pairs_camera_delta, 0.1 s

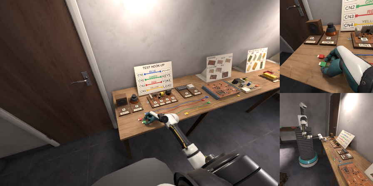R 45 228 756, -69 65 33, -29 -66 70, 12, tips 16 27 124, 15 64 125, 6 43 74, -10 40 66, -21 39 60. Base. Head -20 42. Camera 694, 0 -73 -68

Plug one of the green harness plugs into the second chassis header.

position x=+0 y=+4 z=+4 rotation rx=-0.1 ry=+0.4 rz=-0.2 grip=+2 thumb thumb_x=-4 thumb_y=+2 thumb_z=-1 index index_x=-1 index_y=+3 index_z=+1 middle middle_x=+0 middle_y=+0 middle_z=+0 little little_x=+0 little_y=+0 little_z=+0 | base forward=+0 left=+0 turn_left=+0.0
